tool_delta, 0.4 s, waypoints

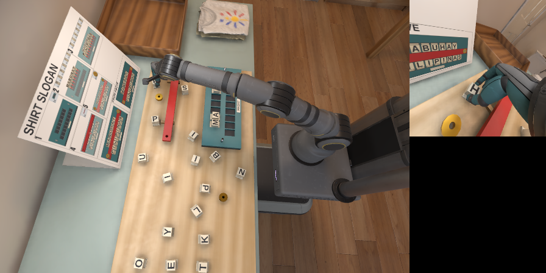R -144 705 512, -20 98 -7, -32 1 95, 12, tips 13 20 104, 13 53 106, 5 37 62. Base. Camera 739, 6 93 37, 100 -7 0

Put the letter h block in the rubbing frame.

R505500479500500500488t500509498i501493498m500500496 B500500500
